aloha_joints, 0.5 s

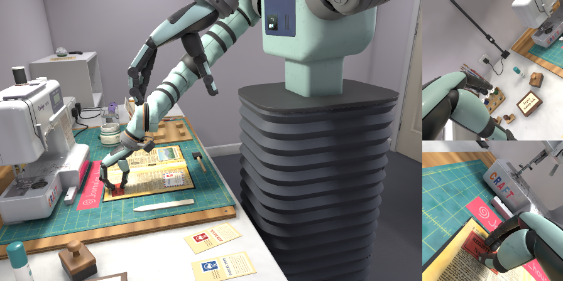R joints 54 6 -66 54 32 -68 91, 541 22 18, 0 0 -100, 100 -1 0, 12, tips 13 27 104, 17 52 105, 3 53 105. L joints -12 101 14 125 92 -63 60, 402 392 329, 0 0 -100, -100 0 0, 81, tips 13 10 103, 18 -89 104, 3 -89 105. Torso joints 311. Base. Camera 446 818 416, -19 -92 -35, -97 22 -4
[-0.203, 1.769, 0.250, 2.174, 1.604, -1.093, 1.043, 1.00, 0.013, 0.010, 0.103, 0.018, -0.089, 0.104, 0.003, -0.089, 0.105, 0.944, 0.105, -1.157, 0.938, 0.567, -1.181, 1.594, 0.15, 0.013, 0.027, 0.104, 0.017, 0.052, 0.105, 0.003, 0.053, 0.105, 0.311, 0.000, 0.000, 0.000]

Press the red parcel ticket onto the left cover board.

[-0.205, 1.768, 0.253, 2.177, 1.602, -1.096, 1.046, 1.00, 0.013, 0.010, 0.103, 0.018, -0.089, 0.104, 0.003, -0.089, 0.105, 0.879, 0.296, -1.099, 1.367, 0.673, -1.479, 1.686, 0.75, 0.013, 0.001, 0.104, 0.018, 0.078, 0.105, 0.003, 0.078, 0.105, 0.312, 0.000, 0.000, 0.000]
